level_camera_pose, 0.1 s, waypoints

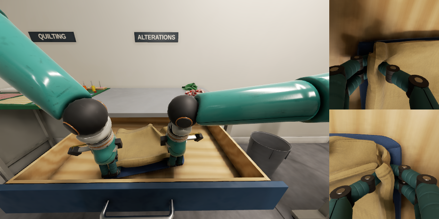R 24 315 307, -8 93 37, 20 37 -91, 4, tips 0 -10 143, 12 11 146, -12 11 145. L -171 314 279, -8 93 36, -20 -37 91, 3, tips 0 -1 143, 12 -22 146, -12 -21 147. Base. Head 0 23. Camera 1001, 0 39 92, 100 0 0
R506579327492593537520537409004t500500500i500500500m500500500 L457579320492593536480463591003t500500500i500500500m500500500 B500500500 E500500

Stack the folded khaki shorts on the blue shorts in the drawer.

R506579326492593536520537409001t500521489i500482491m500482492 L458579319492593536480463591000t500479486i500521492m500521492 E499500
